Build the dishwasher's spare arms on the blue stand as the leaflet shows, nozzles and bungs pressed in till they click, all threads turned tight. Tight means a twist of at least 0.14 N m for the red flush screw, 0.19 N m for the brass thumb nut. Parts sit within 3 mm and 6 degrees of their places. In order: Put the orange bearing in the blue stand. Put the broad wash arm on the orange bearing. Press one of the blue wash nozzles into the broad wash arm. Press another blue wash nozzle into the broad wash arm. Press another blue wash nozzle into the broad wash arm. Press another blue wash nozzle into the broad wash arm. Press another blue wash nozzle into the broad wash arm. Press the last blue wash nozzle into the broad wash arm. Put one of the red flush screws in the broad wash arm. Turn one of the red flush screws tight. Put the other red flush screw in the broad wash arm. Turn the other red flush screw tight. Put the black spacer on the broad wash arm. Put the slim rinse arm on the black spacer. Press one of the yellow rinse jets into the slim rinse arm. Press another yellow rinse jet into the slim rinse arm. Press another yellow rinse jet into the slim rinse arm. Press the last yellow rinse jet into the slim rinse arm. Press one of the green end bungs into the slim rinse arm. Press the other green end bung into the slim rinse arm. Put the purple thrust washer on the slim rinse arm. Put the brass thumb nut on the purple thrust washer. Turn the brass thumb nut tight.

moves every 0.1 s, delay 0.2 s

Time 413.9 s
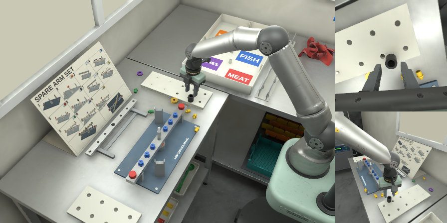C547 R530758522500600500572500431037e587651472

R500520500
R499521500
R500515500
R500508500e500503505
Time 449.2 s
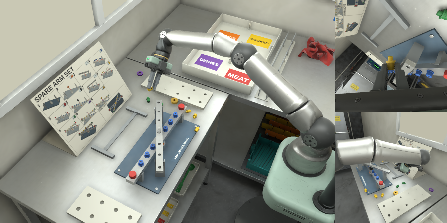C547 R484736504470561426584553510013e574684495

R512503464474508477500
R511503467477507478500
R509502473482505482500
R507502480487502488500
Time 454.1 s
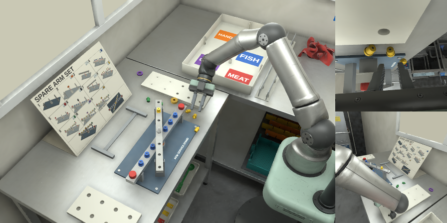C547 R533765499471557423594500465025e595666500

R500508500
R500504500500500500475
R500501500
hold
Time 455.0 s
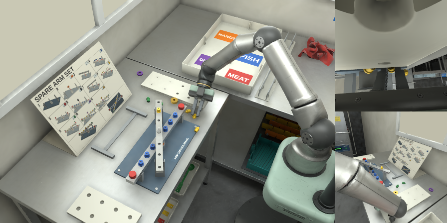C547 R533771499470557424593500464013e594670502

R489470484514501489500
R485471477518502486500
R484472475519502484500
R483472474520503484500
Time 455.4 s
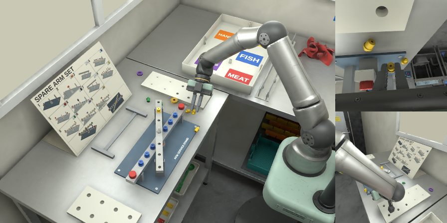C547 R531760496477570432593495463013e593657490

R482473474520503485500
R482474473520503486500
R481475473520503486500
R481477471521503486500
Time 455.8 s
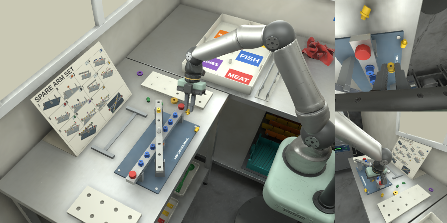C547 R523748484493590457589486456013e589644467

R480480469521504487500
R478484468521504487500
R478488467522504487500
R477493466522504488500
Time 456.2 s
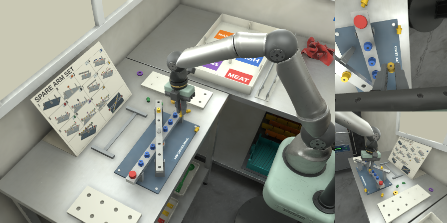C547 R515737471512598487583483447013e584641449

R477497465522503488500
R477501466522503488500
R478504466522503489500
R480505468521503491500
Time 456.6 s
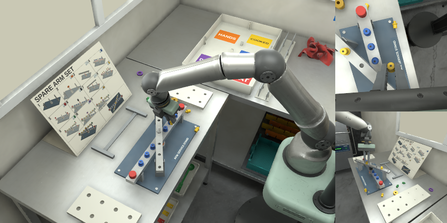C547 R505733456530593519577487437013e571649433

R482506473518502492500
R487508481513501493500
R492511488509501495500
R497507495
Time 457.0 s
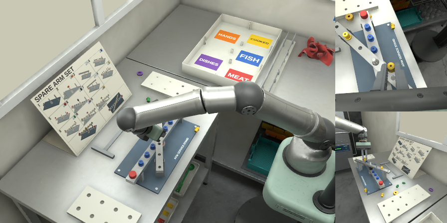C547 R496735443544578544573497432013e557667418

R500503499501500500500
hold
hold
R499505501
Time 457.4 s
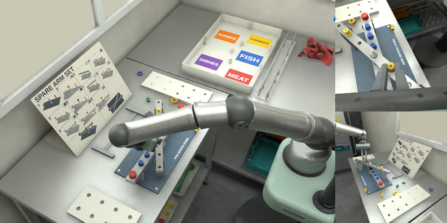C547 R494738439548572550572500431013e553674414

R499509501
R499510500
R500508500
R500506500
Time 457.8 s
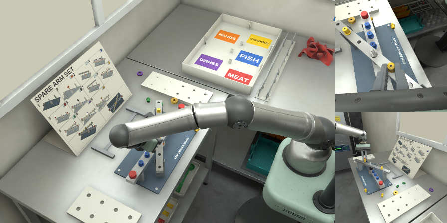C547 R493740439548572550572500431013e553675415

R500504500
R499503500
hold
hold
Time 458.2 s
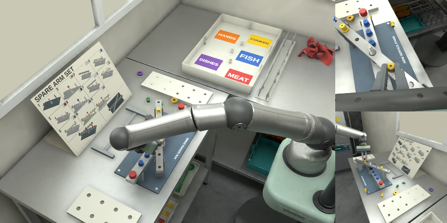C547 R493743439548572550572500431013e552676414

hold
R500504500
R500508500499500500500
R500511500
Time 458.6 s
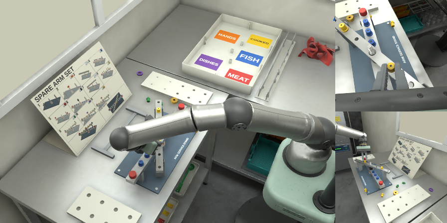C547 R493743439548572550572500431013e552676414

R501515500498499501500
hold
hold
R500514500497500500500
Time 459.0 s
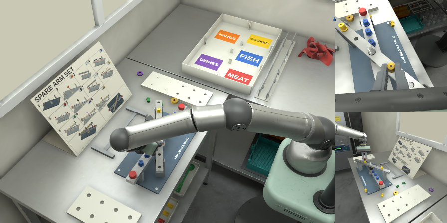C547 R494744439548572551572501431013e552676414

hold
hold
R500508500499500500500
R499502500499500500510
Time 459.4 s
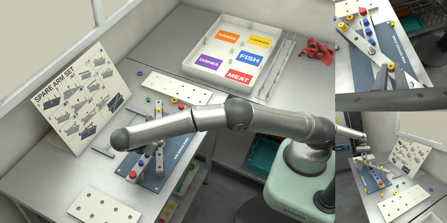C547 R494744439548572551572500431013e552677414

R499500500499500501509
hold
hold
R500498500
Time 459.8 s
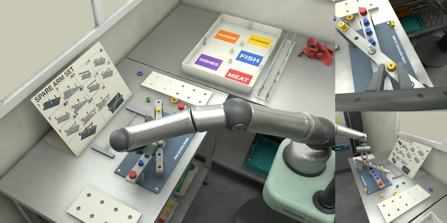C547 R493744439548572551572500431022e552677414

R500490500
R502481502
R508481508499500501500
R516488514497499502503
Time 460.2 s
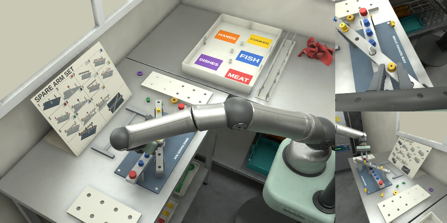C547 R493742439548572550572500431022e553675414

R524501521495498503500
R530513526494497504500e525464517
R533522530493497505500
R535527532492496506500
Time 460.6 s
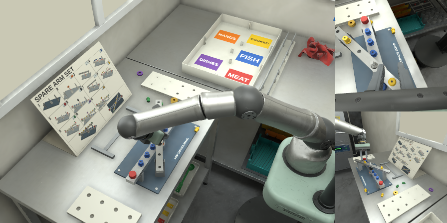C547 R500737445545576548573500432025e559664417

R536530531492496507500
R535531531492496507500
R533530529493496506500
R530527526494497506500
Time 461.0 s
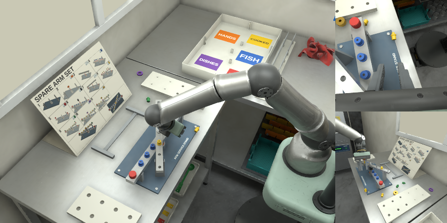C547 R515749459535584541577499437025e570650426

R524522521495498505500
R517516515496498503500
R509508508
hold
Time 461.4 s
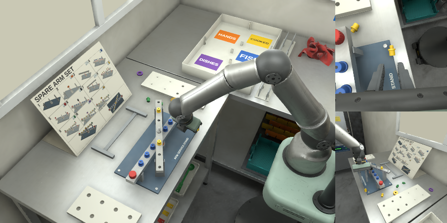C547 R528760471525590534580500440025e576645432

R500500500500500500500
hold
R500502500
R502510503
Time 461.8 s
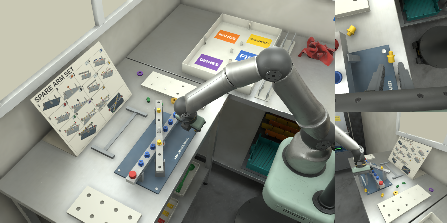C547 R531762473524591533581500441025e577645434

R505518507
R505518507
R504513504
R502507502
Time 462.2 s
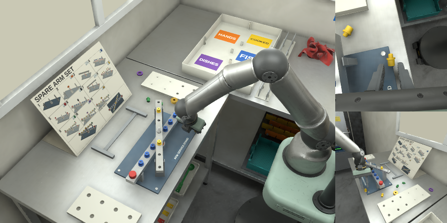C547 R532768475524591533581500441025e575646434

R500503501500500500475
R500501501
hold
hold
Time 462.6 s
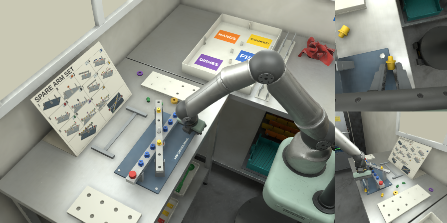C547 R533770476524591533581500441014e573648435

R499499499500500501500
R497490496499500502500
R494480491497501504500
R490475487493502511500
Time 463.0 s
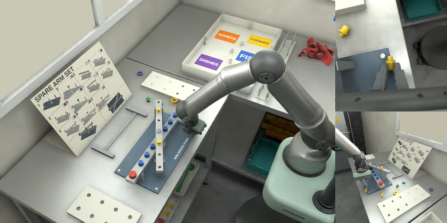C547 R532770475523592533581500441013e573648435

R487474484489503517500
R485474481485504520500
R483475478484504522500
R482475478484505522500
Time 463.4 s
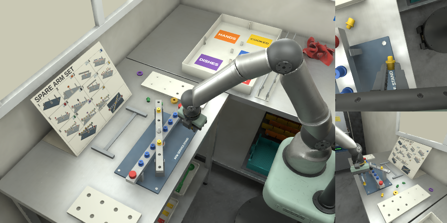C547 R528759469506598520578508438013e584640437

R482475477483504521500
R480476477482504521500
R480477477482504521500
R481480476482504520500
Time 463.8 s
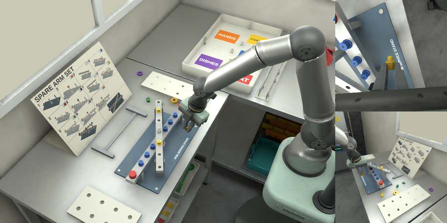C547 R520748459474597496570516430013e599633442

R481483476482503519500
R480487476483503518500
R480490476483503517500e502507532
R480493476483502517500e497511538
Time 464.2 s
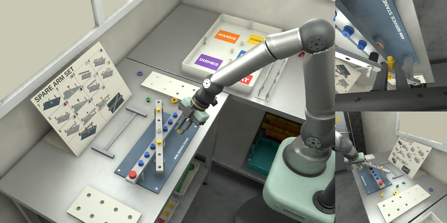C547 R511739449447581475560515422013e607631448

R481496477483501517500e489514534
R480498475483501516500
R479499476483502516500
R479500476483502516500
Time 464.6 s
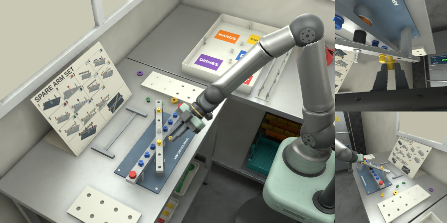C547 R503737438429557459555509417013e606635461

R482501480486501514500
R486500484490501510500
R492500491494501505500
R498500496498500502500
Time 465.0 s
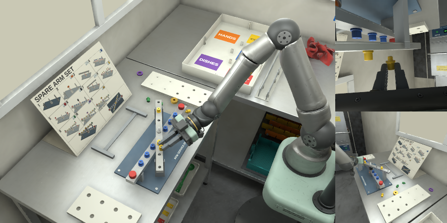C547 R494737428418528451552501414013e591646472

hold
hold
R501505501
R501509501499500500500
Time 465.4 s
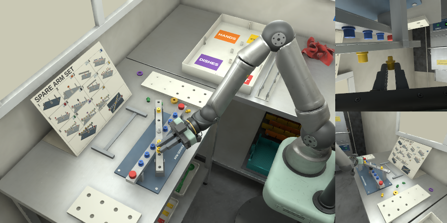C547 R493737427417526450552500414013e590647472

R501510500
R500508500
R500505500
R500504500
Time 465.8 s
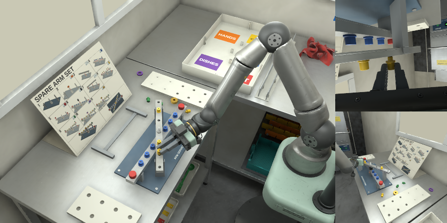C547 R494740427417525450552500414013e588649474

hold
hold
hold
R500503500
R500507500501500499500
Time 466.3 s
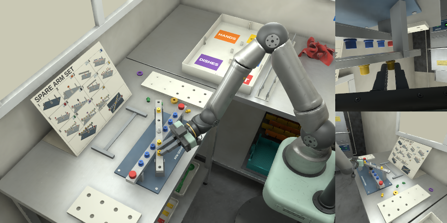C547 R494742427417525450552500414013e587650475

R500509501501500498500
R500512502501500496500
R500512502
R501512502502501496500
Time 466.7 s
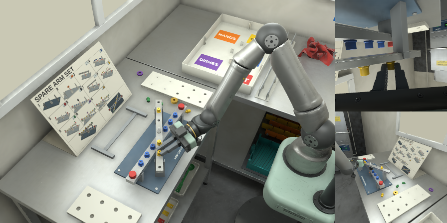C547 R494742427417525450552500415013e586651475

hold
hold
R500506501502500498500
R500501500501500500510
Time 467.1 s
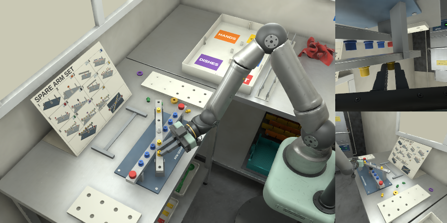C547 R494742427417525450552499414013e586651475

R500500500501500500509
hold
hold
R501499502
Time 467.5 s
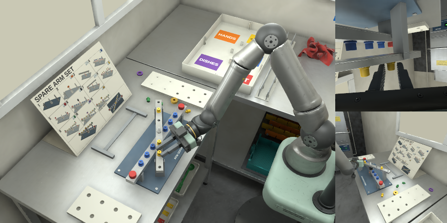C547 R494742427417525450552500415022e586651475

R509494507
R518488514500500499500
R525483526501501498500e533480500
R527480538502501496503
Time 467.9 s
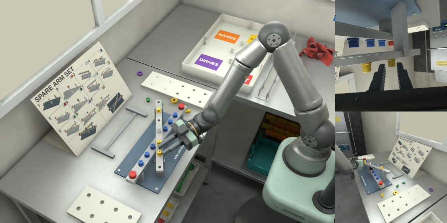C547 R496741429417525450552500415022e588649475

R528481547502501495500
R527485552503502494500
R525491555503502494500
R523499555503502494500
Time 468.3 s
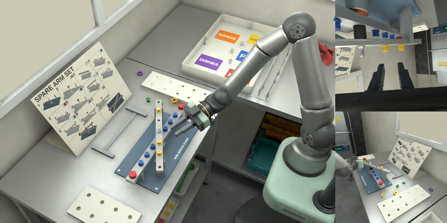C547 R508732447418532452550500413025e605640473

R521511555503502494500
R520520554503502495500
R519529552503502495500
R518534550503502494500
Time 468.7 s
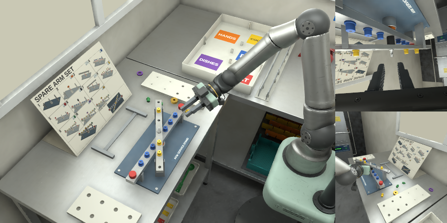C547 R519734471420542457547499412025e614636472

R517538548503503494500
R517540546503503494500
R516540541503502494500
R514538537503502495500
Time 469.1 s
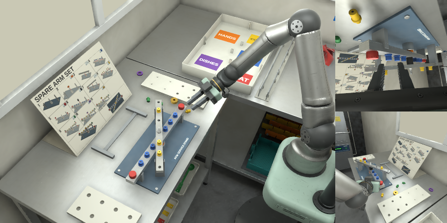C547 R527749493422550462544499410025e614644485

R511532530503502496500
R508523522502502497500
R504512511
hold
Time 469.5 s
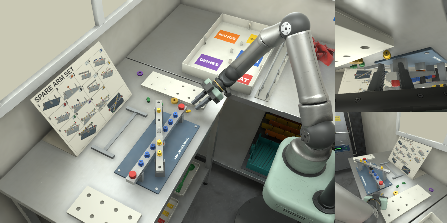C547 R532765508425557466542500409025e612654496

hold
hold
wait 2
R492506497
R485512493
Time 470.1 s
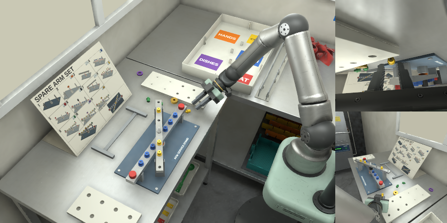C547 R533766510425557467541500409025e612656498

R485513493e494511507
R489508495e496508506
R494504498
R497502499500500500475
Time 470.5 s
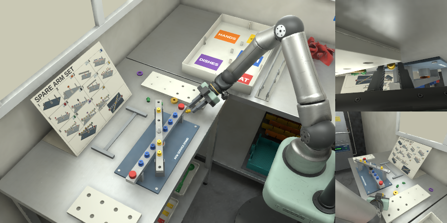C547 R528770507425557466541500409025e610659500

hold
hold
hold
R501499501
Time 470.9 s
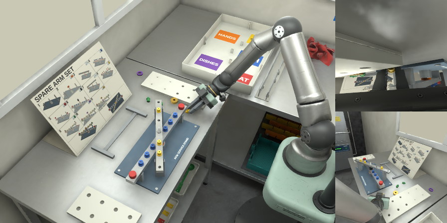C547 R526772507425557466541500409013e609660501

R509491504501500500500
R516482506503499499500
R514473502510497497500
R507468497519496494500
R498465491526494492500
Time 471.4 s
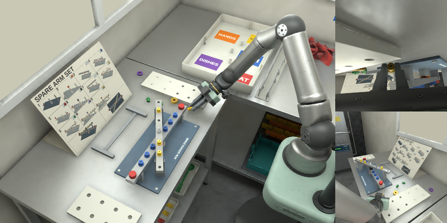C547 R530768508426558467541502409013e611656498

R491465487529492490500
R486467483529490488500
R483469482528490487500
R482474483525491488500
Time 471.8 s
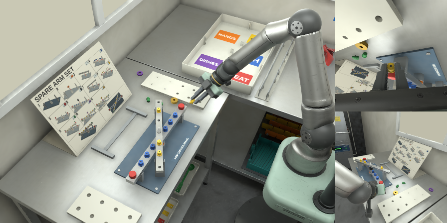C547 R530753505435575485551528419013e612639476

R483478484521492489500e493491460
R483482485519493489500e492495467
R482485484519492488500e488498471
R481487482519492488500e486500474
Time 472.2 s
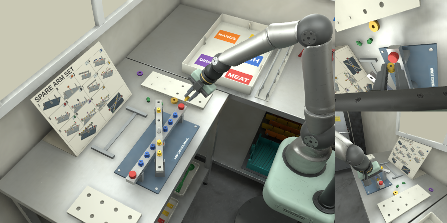C547 R523741497451587508568544441013e609631454

R480490480519492486500e482502475
R476493477521490484500e474507475
R472496475523489482500
R471499473523490480500
